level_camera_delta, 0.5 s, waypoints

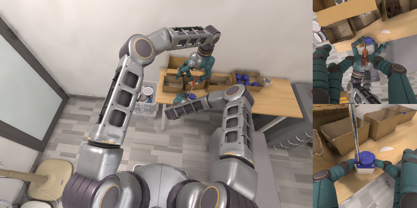R 295 1133 727, 57 49 66, 77 -3 -64, 56, tips 0 -45 223, 37 138 227, 0 40 224, -37 125 232. L 271 871 725, -1 100 3, 93 2 -37, 19, tips 0 25 231, 37 -124 233, 0 -21 233, -37 -124 232. Camera 1167, 0 86 51, 100 0 0

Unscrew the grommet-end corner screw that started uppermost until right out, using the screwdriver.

R499499500500500501485t500515495i500503497m500478492r500500500 L499506500500430500486t500483494m500527489r500500500
